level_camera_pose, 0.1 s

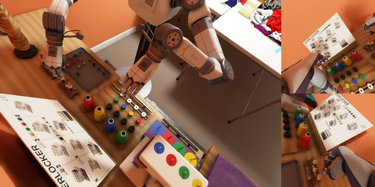R -253 629 440, 0 100 0, -4 0 -100, 11, tips 15 32 124, 24 58 126, 6 58 125, -10 42 58, -22 41 53. L 76 477 321, 0 100 0, 67 0 75, 96, tips 15 12 123, 21 -106 124, 4 -106 125, -13 -107 122, -28 -104 102. Base. Camera 1550, 19 85 50, 98 -22 0
R437657360500600500496500400011t500500500i500500500m500500500r500500500l500500500 L519619330500600500567500575096t500500500i500500500m500500500r500500500l500500500 B500500500

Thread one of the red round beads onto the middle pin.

R437658360500600500496500400000t501508498i499494498m500497498
